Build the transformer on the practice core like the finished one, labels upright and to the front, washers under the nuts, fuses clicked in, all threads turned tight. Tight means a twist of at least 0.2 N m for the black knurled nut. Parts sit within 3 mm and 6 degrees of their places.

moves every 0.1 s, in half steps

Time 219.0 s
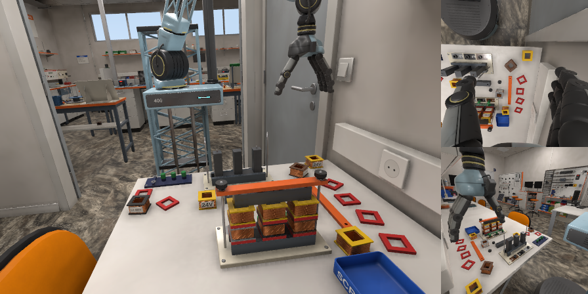C520 R574526468499600500600501509152t500408676i530590678m500590678r470590678e487389502

hold
Ri500503499r500503499
Ri500513494r500513494
Ri500520490r500520490
Ri500528482r500528482
Ri500522485r500522485
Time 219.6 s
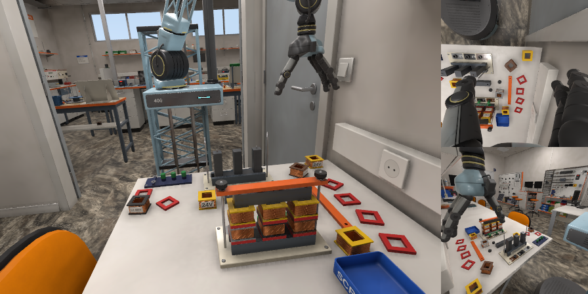C520 R574526468500600500600501509152t500407676i530613666m500590678r470613666e487389502

Ri500515489r500515489
Ri500508494r500508494
hold
hold
R501502494500496500500t500504500m500497500
R504506485500492500500t500507500m500493500
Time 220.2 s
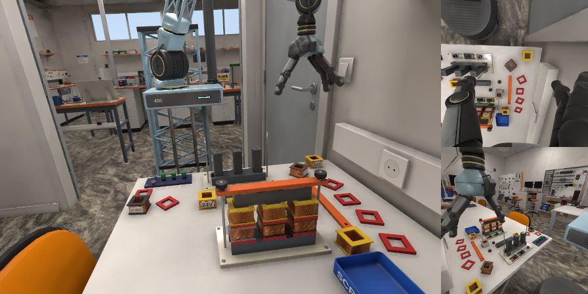C520 R574526468500600500599501510152t500408676i530623658m500590678r470623658e487389502

R510520472500480500500t500510500m500490500
R512538458500468500500t500511500m500489500
R517556444500452500500t500510499m500490499
R522568434499434498500t500508499m500490499
R522574429499424498500t500507499m500490499
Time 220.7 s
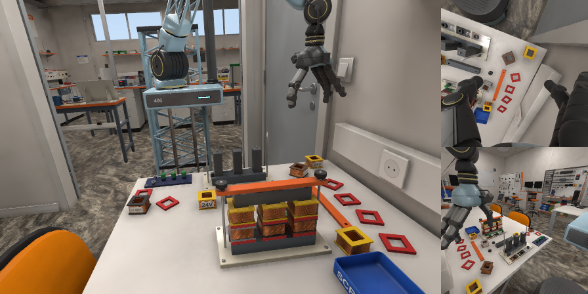C520 R578538456499600500589501546127t500423676i530623658m500573678r470623658e493397489

R522574429501422497500t500506500m500489500
R521572432501422497500t500507500m500489500
R521572432499422498500t500507500m500488500
R521574432499422498500t500508500m500488500
R522578429499422498500t500509500m500488500
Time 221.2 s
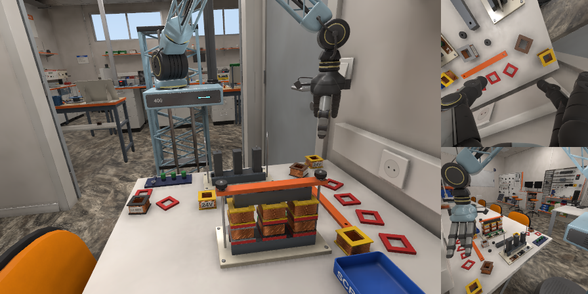C520 R584557438500600500536500593101t500432676i530623658m500556678r470623658e499415466

R522582426499430498500t500509500m500488498
R523584428499440498500t500509500m500488492
R523584428499460498500t500509500m500490490
R522586426t500509500
R523582431t500509500m500496493
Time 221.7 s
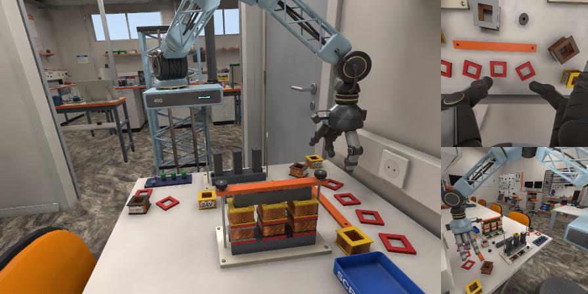C520 R590580418499600501491499600072t500444676i530623658m500539668r470623658e504440448

R520576440t500510497
R514560454t500511492
R510544469t500512487
R507524485t500508496i500501499m500495498r500501499
R502510496t500509502i500498502m500485495r500498502
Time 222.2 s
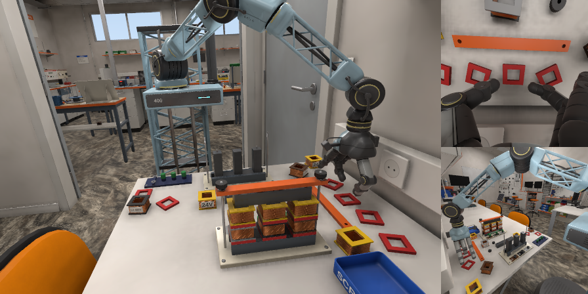C520 R594595407499600501492499600053t500460667i530623658m500536664r470623658e508456442

Rt500499499i500501498m500501500r500501498
R500498500499500498500t500502495i500502498m500502501r500502498
Rt500499491i500504497m500507500r500504497
Rt500498496m500505501
R497512499t500498498i500503497r500503497
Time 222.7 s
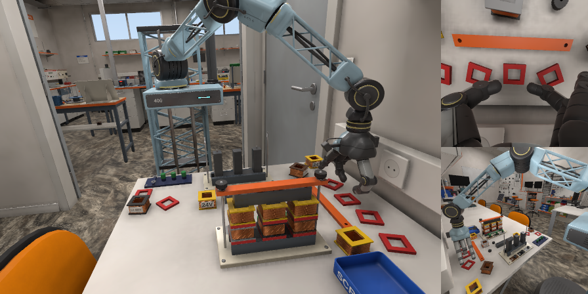C520 R594595407500600500492500600049t500463661i530623658m500535662r470623658e508456442

R496532501
R496544501
R498542501
R500532500
R500524500
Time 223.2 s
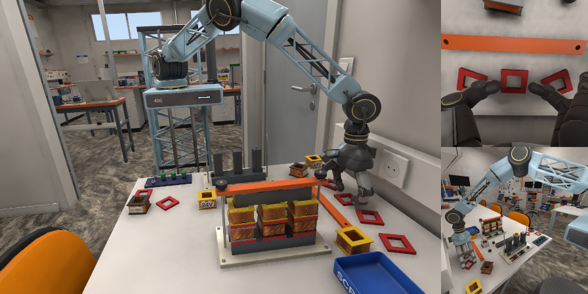C520 R593604407500600500492500600053t500461661i530624657m500537664r470625657e510461441

R500514500
R501506502
hold
hold
hold
Rt500505496m500496496
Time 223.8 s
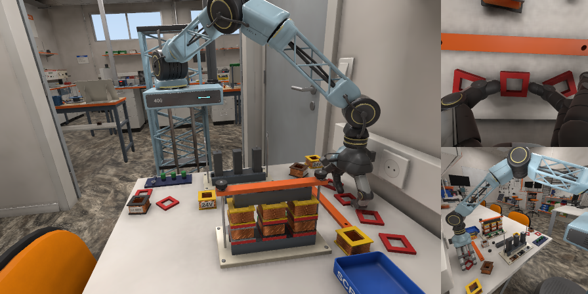C520 R593606407500600500492500600053t500461661i530624657m500537664r470625657e511463441

Rt500506496m500493496
Rt500503498m500495497
Rt500500501i500499501m500499501r500499501
Rt500501501i500495505m500497501r500495505
Ri500493506r500493506
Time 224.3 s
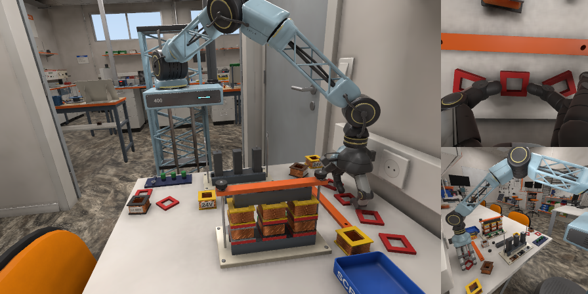C520 R593606407500600500492500600046t500464659i530624658m500533661r470624658e511463441

R497492499t500502499i500493506m500497499r500493506
R497476499i500494505r500494505
R485452506500514500500i500494504r500494504
R463430516500538500500t500503498i500495504m500496498r500495504
R438424526500564500500i500495503m500495498r500495503
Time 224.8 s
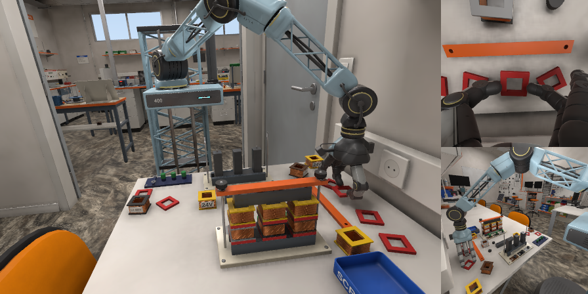C520 R590597409500600500504500600046t500464659i530613666m500533661r470613666e508453443

R421428533501584502500t500504498i500493505m500494498r500493505
R416438536501592502500i500495504m500493498r500495504
R417444535501594502500i500493504r500493504e479404558
R419452534503594501500i500497502r500497502e485414559
R421458533504594502500i500500499r500500499e484424557
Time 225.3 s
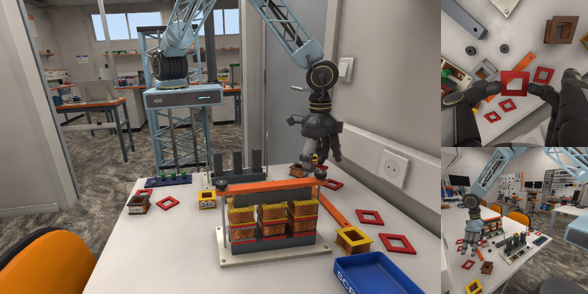C520 R569581418501600499576500565046t500464659i530603674m500534661r470603674e501425457

R421462533504594502500
R422464535501594502500
R422468535501594502500
R422472535502594503500
R419474534502594503500
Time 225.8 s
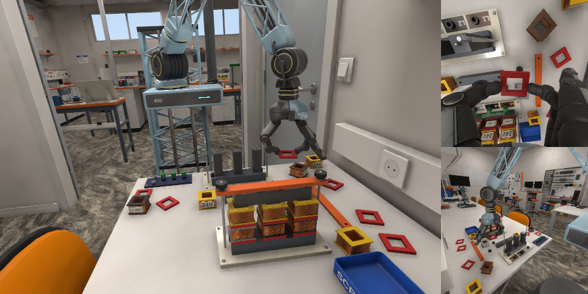C520 R548572427501600500598499482046t500464659i530602674m500533661r470602674e497409472

R416476536501594502500
R412480539500594500500
R407484538501594502500
R404490540503590501500
R402498541501586502500
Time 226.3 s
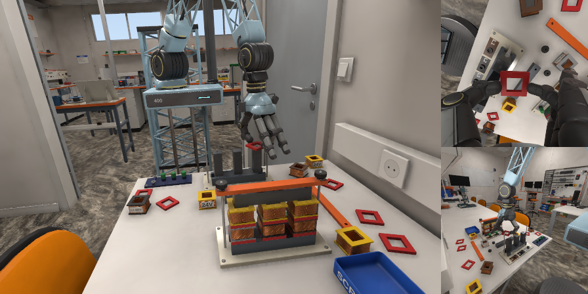C520 R524567437501600500550499413046t500464659i530602674m500533661r470602674e491398485

R413508536501570502500
R439514528501550502500
R464514515501528502500
hold
R497500502
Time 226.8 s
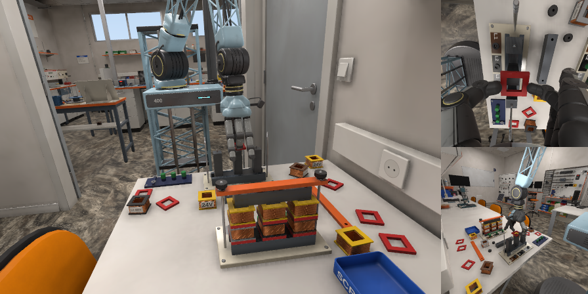C520 R510569443500600500511500401046t500464659i530602674m500533661r470602674e488395488

hold
hold
R501500502
R501502504497500502500
R502504506
R502506506497500502500
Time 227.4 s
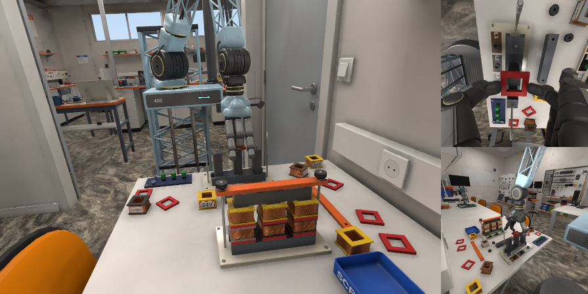C520 R510570444499600498512499401046t500464659i530602674m500533661r470602674e490395489

R500510500
R500512500
R500516500
R498518501
R500524500
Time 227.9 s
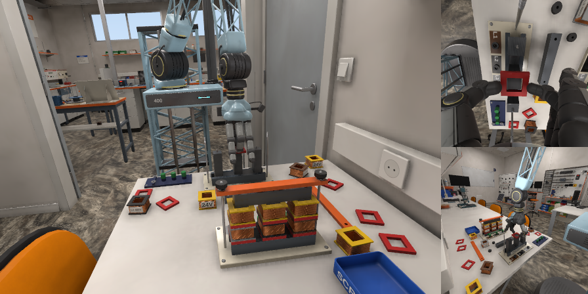C520 R510573444498600498512498401046t500464659i530602674m500533661r470602674e493398487

R500532500
R500546500499500498500
R500560500
R498566501
R500564500
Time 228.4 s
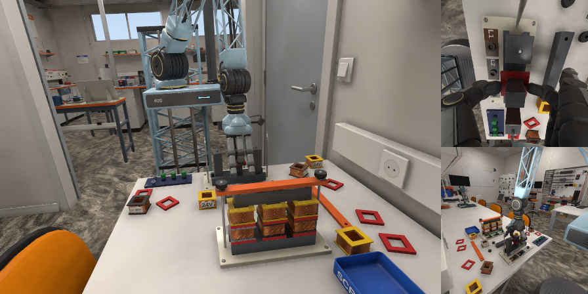C520 R510587444499600497512498401046t500464659i530602674m500533661r470602674e498407477

R500550500
R498534501
R498516501
R498506501
hold
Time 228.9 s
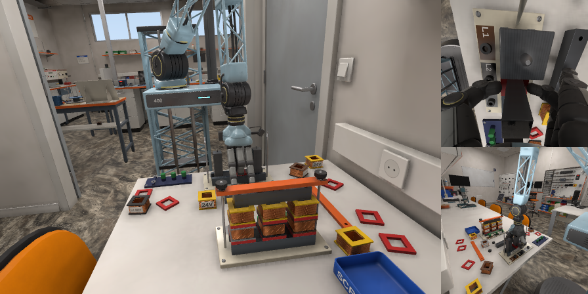C520 R510595444499600497512497401046t500464659i530602674m500533661r470602674e500413470

hold
Rt500504499i500506497r500506497
R500500500t500502500i500503498m500497499r500503498
Rt500500501i500499500m500500501r500499500
Rt500499501i500496502m500501501r500496502
Ri500495503m500501502r500495503
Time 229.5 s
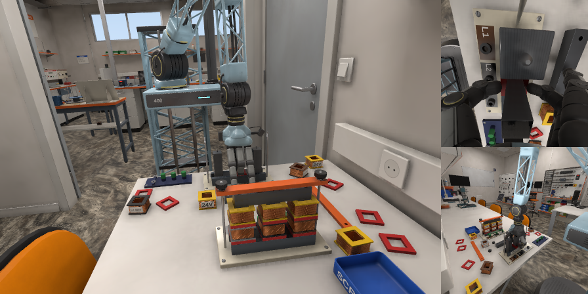C520 R510595444499600497512497401047t500464659i530603673m500534662r470603673e500413470

R500502500t500499502i500497502m500502503r500497502
Rt500498502i500500501m500502503r500500501
R500498500i500503498m500501501r500503498
R500486500i500505497r500505497
R500470500i500505497r500505497
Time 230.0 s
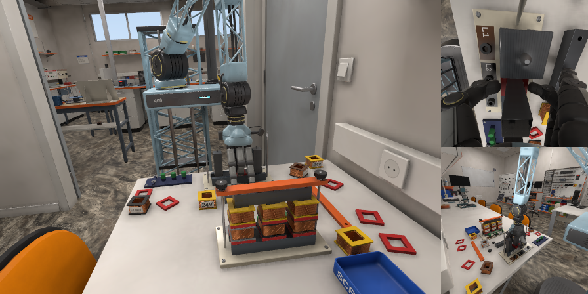C520 R510594444499600497512497401051t500462662i530600675m500536664r470600675e500412471

R498442501i500512492r500512492
R497418499i500516489m500501500r500516489
R489404498i500511492r500511492
R471406496t500499500i500515488r500515488
R434442489
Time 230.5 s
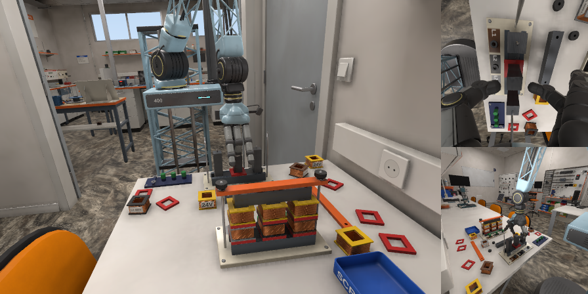C520 R507573444500600497512497401052t500462662i530616665m500536664r470616665e490397486

R400482482501500502500i500509493r500508493e447482490
R382510477501502502500r500504496e450496466
R380514478501508502500e446502457
R379516479502530506500e463508460
R379518476502558511500i500501499e491516465
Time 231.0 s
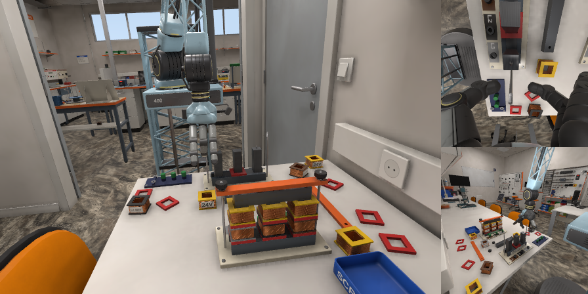C520 R478573438498600498502498400052t500461662i530623658m500536664r470624657e475395479

R386522479504576512500e512524465
R390522481504584512500e522532461
R394524481506588513500i500502498e523540452
R398526478508588512500
R398530478510586510500
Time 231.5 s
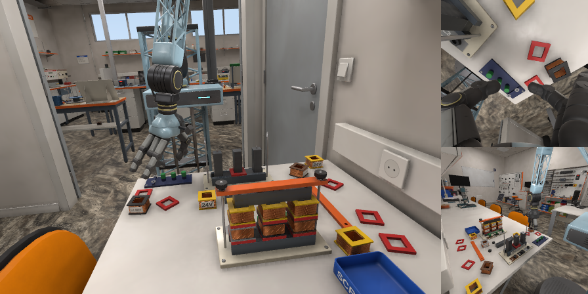C520 R449579433491599508433500426053t500461662i530623659m500536664r470624657e477403466

R398536478511586509500
R401546480512580506500
R410554482511572505500
R435552487507554503500
R465546492504534502500
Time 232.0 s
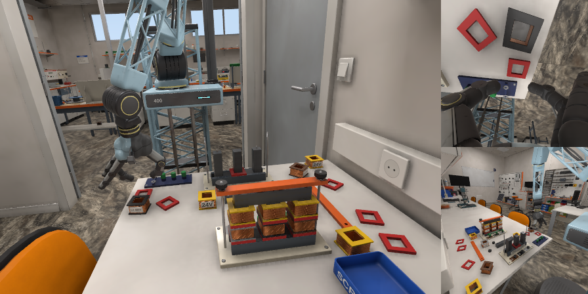C520 R425591429497597524401501485053t500461662i530623659m500537664r470624657e471421445

R489528498501516502500
hold
Ri500503497
hold
R500502500
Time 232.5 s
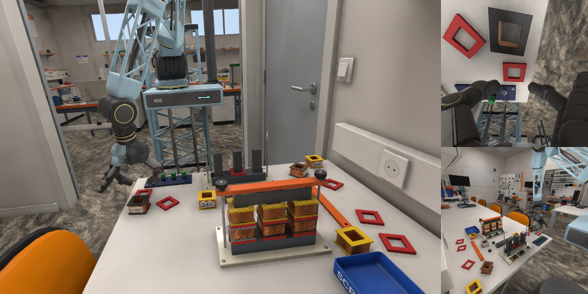C520 R424595429498597524400500492053t500461662i530623659m500537664r470624657e469425441

R499514503
R499532506
R498542504
R501540502
R500530500
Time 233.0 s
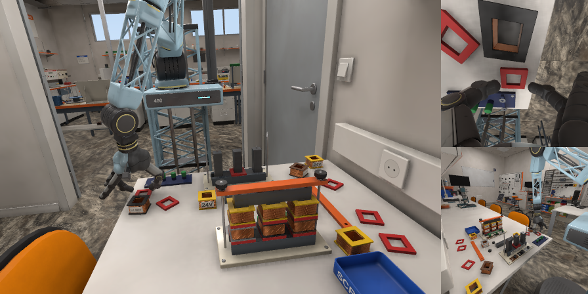C520 R423602430498597525400500492053t500461662i530622659m500537664r470624657e467430437

R500522500
R500512500
R498506501
hold
hold
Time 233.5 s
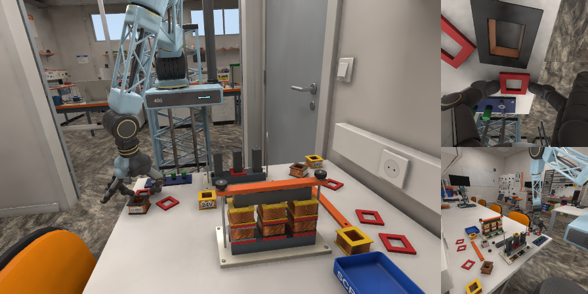C520 R423605429498597524400500492052t500461661i530622659m500536664r470624657e466432435

Rt500501498i500502498m500500498
Rt500505496m500496496
Rm500493496
Rt500502499m500500499
Rt500500502m500499500r500499501
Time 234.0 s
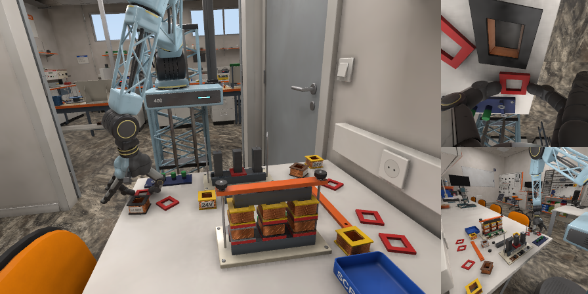C520 R423606430498597524400500492047t500464658i530621660m500534661r470624657e466432435

Rt500501502i500499500m500497500r500496503
R501500502i500497502r500495505
R501488502t500502499i500497503m500496498r500494505
R502472499i500499501r500493505
R511442495t500504497m500495498r500492506
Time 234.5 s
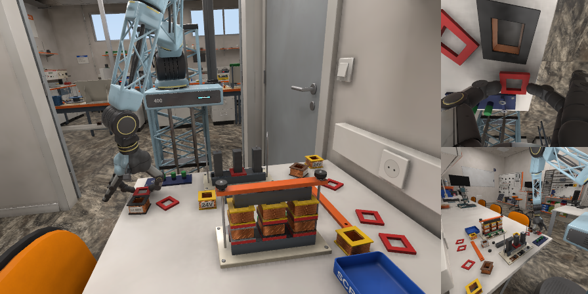C520 R424601429498597524400500492046t500463659i530616664m500533660r470616664e467430436

R525416490t500505497i500498501m500494498r500492506
R551402486i500496503m500493497r500492505e561434574
R572398482t500506497i500495503m500492497r500492505e572436584
R591402481i500493505r500492505e571442589
R601410484500502500500i500493504m500491497r500492505e564448589
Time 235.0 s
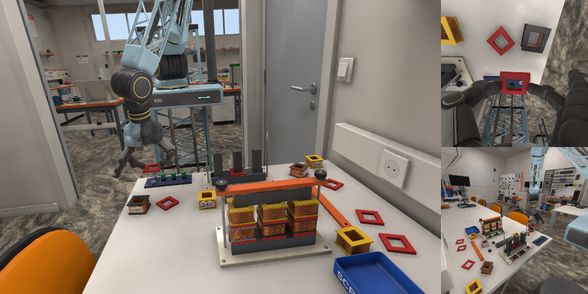C520 R441576425498597523400500492046t500464658i530610669m500534661r470605671e481413456

R609420488500516500500i500493505r500492505
R615428494502536499500i500495503r500493504
R619438500502554499500i500496502
R623448505502564499500i500500499
R628458514502570499500i500499500
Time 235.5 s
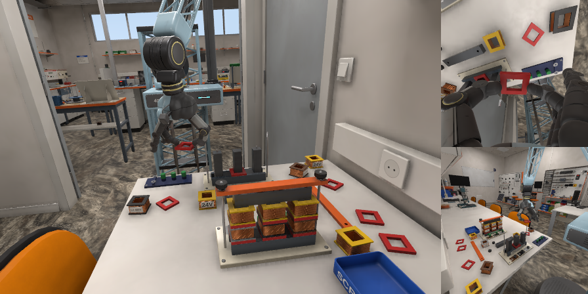C520 R472559425507597522406499534046t500464658i530603672m500534661r470597676e493404477

R631470521502574499500i500496502r500499500e541484566
R630486530501576497500i500494503e541488566
R628498538501576497500e538492566
R624514546501576497500i500496502r500498500e538496566
R620526551501572497500i500496501e542502564
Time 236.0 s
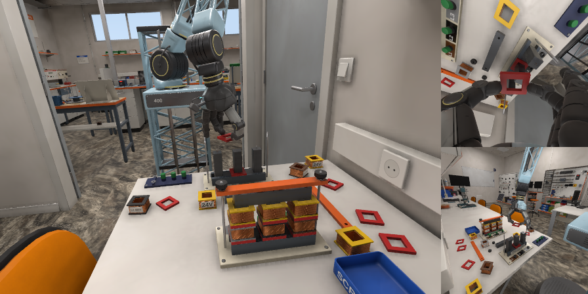C520 R506558434520597512450500587046t500464658i530597675m500534661r470595676e505401496

R609538556499564498500e543508555
R597548557499556498500e545514547
R572548548500542500500
R544540533500528500500
R519524516499514498500
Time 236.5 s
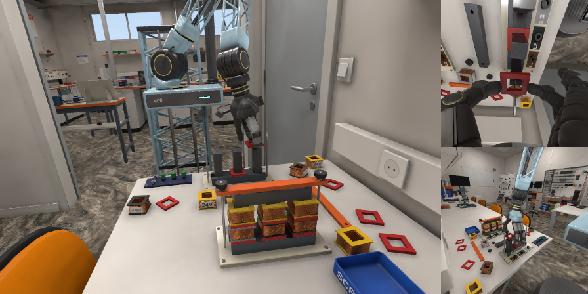C520 R526569446523597503488500599046t500464658i530595676m500534661r470594676e516405507

R505508507
R500500500
hold
hold
R503500501501498502500
R508500502502498503500
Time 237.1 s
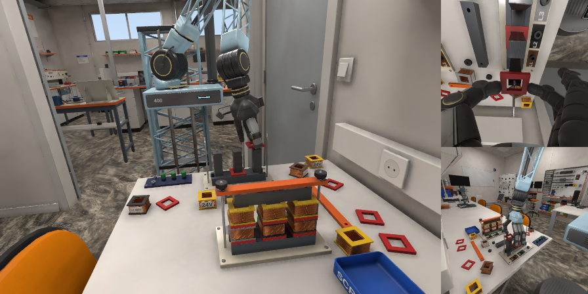C520 R526569446524597503488500599046t500464658i530595676m500534661r470594676e516405507

R510504500505498504500
R507508500
R504510499501500502500
R501512502
R499516503
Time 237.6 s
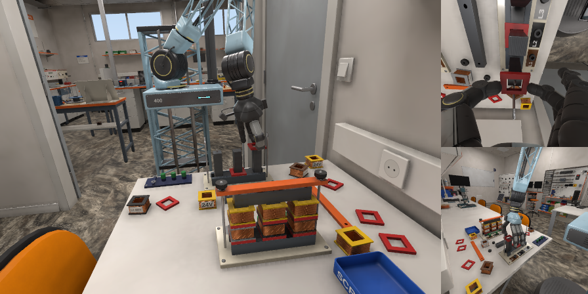C520 R528572446521598505487498599046t500464658i530595676m500534661r470594676e519408506

R500520500
R500526500
R500536500
R499550498e527536472
R500560500e532546468
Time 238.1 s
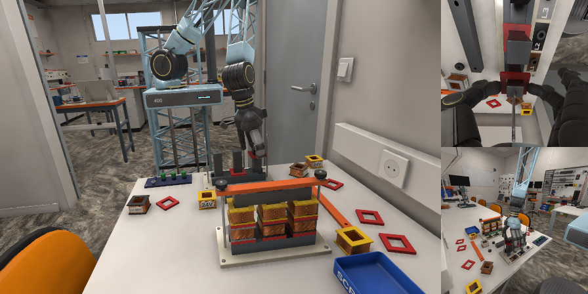C520 R528580446521598505487498599046t500464658i530595676m500534661r470594676e523413501

R498564501e532550466
R498562501e529548468
R497548499
R500530500
R500512500
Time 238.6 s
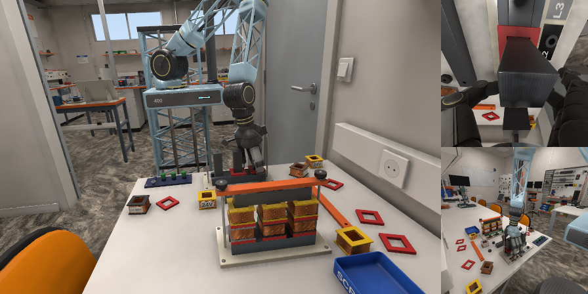C520 R528594446521598505487498599046t500464658i530595676m500534661r470594676e530424494

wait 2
R500502500t500504498m500492497
Rt500502499m500497499
Rt500500501m500500501
Rt500500501m500501502
Rt500499501
Rt500499502m500502503
R500498500t500499501i500504498m500501501r500504498
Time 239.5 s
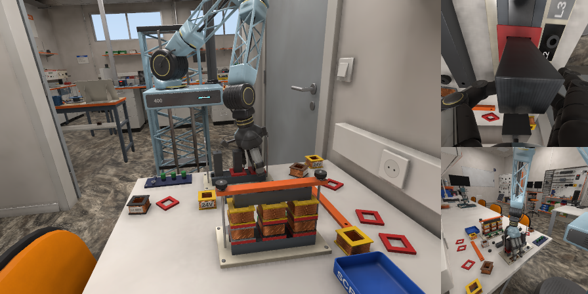C520 R528595446521598505487498599049t500463660i530595676m500536663r470594676e530425494

R500484500t500499502m500501501
R500464500m500500501
R498432501t500499501i500512494r500512494e471448535
R496408501i500518490m500501500r500518490e458430551
R476398504500494500500i500516490r500516490e442422550
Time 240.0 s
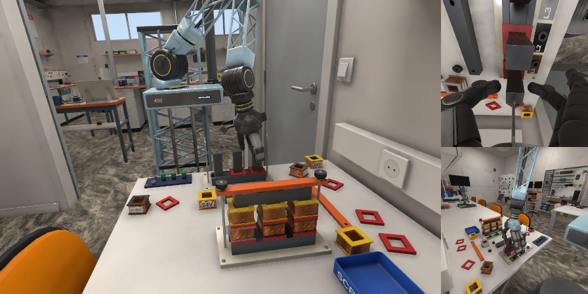C520 R528579446522597505487498599051t500462661i530610668m500536664r470610668e524414500

R450406505500488500500i500514490r500516489e433426537
R412436503500476500500t500499500i500511492e435444501
R381472500500466500500r500508494e442468465
R366498488502460499500i500505496r500504496e451490436
R366510478502456499500e465508422
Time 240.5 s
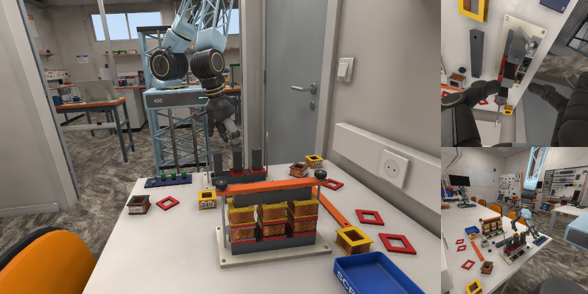C520 R501568446521597510460499592053t500461661i530624658m500537664r470623658e507402498

R374520468500456500500r500502498e484528416
R381528461499460498500e486538410
R388536451499462498500i500502498
R390540442500464500500
R397548435500474500500
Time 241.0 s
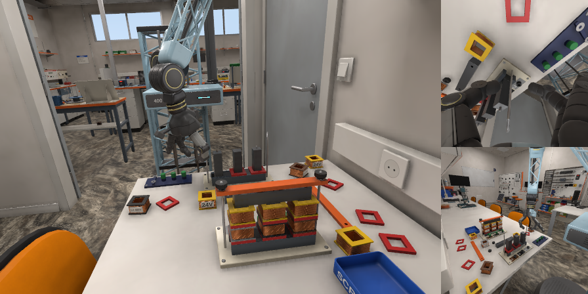C520 R470577433518597517430500572053t500461661i530623659m500537664r470625656e501412472

R402556429500486500500
R412562425i500503497e472576400
R423564424
R445556438498500501500
R465542456
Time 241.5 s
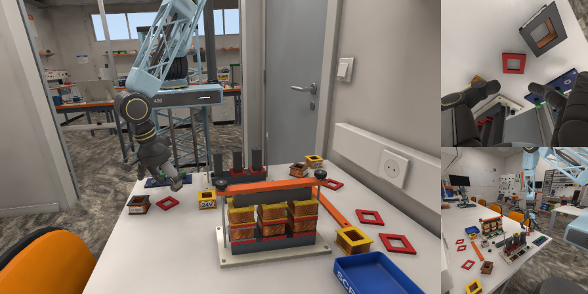C520 R450593415517597518427500569053t500461661i530622659m500537664r470625657e493431447

R484524477
R494510492
hold
hold
R504516502
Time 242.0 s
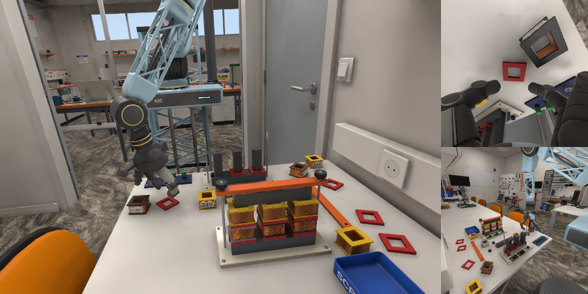C520 R449595413517597518428500569053t500461661i530622659m500537664r470625657e491434444

R504534502499500503500
R501544502
R501538502e502530482
R498530501e501524484
R500520500e500516490
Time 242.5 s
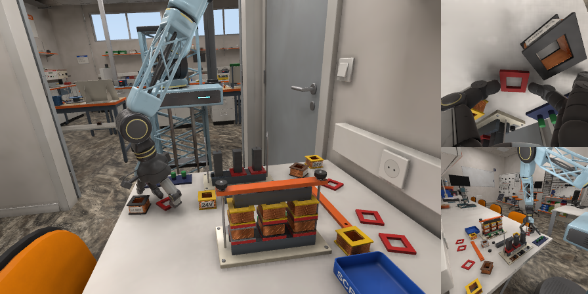C520 R449605414516597518427499569053t500461661i530622659m500537664r470625657e492441439

R500510500
R500504500
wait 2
Rt500502497i500502498m500498497
Rt500505497m500495497
Rm500495497
Rm500496499
Rt500499502m500499500r500499501
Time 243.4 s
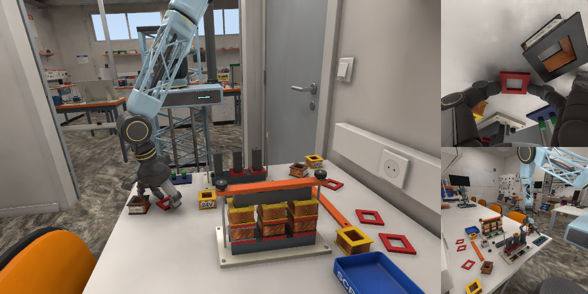C520 R449605414516597517428499569046t500464658i530622660m500533661r470625657e492442439

Rt500500501i500500499m500496499r500496503
R500498500t500501501i500497502r500494505
R500484500t500503498i500496503m500495498r500494505
R503466501500496500500t500504497i500497502m500495498r500495504
R515440497499474498500t500505497i500499501m500494498r500493505
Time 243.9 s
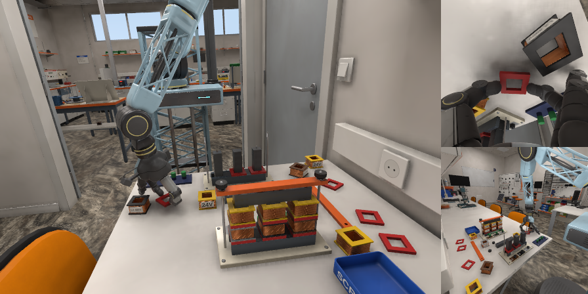C520 R450600414515597518425499567046t500463659i530612667m500533661r470618662e492439441

R532422493499448498500t500505497i500499500m500493497r500492506e532448553
R555424491500424500500i500499500m500492497r500492505
R571436494501410502500t500506498i500497502r500492505
R578448500501404502500i500492505r500492505
R578454507500404500500i500492505r500493504
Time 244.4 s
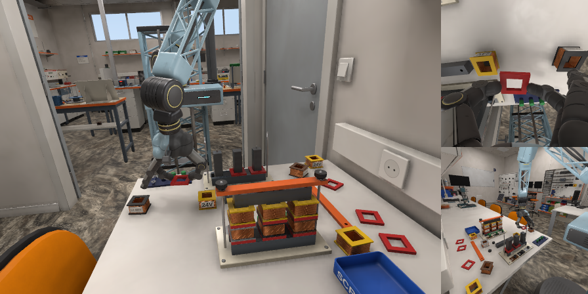C520 R465583413499597523400500498046t500464658i530608670m500533661r470606670e502426457

R574460519502404499500m500491497r500493504e540464572
R569462526503406501500i500495503r500493504
R567466534501406502500i500495502r500494503
R564468543500406500500i500496502r500494503
R560470556500406500500
